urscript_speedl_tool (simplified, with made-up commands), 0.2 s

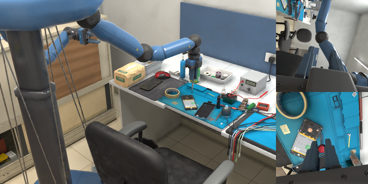R 283 892 1750, 0 100 0, 75 0 66, 16. L -271 677 1884, 86 1 -52, 0 -100 -1, 35. Base. Camera 1774, -2 49 87, 100 4 0

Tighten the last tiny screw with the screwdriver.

right: speedl(in_tool([0.004, 0.008, 0.002, 0.00, 0.00, -2.00]), a=5)
right: rq_move(254)
left: speedl(in_tool([0.000, 0.000, 0.000, 0.00, 0.00, 0.00]), a=5)
left: rq_move(161)
set_base([0.000, 0.000, 0.00])
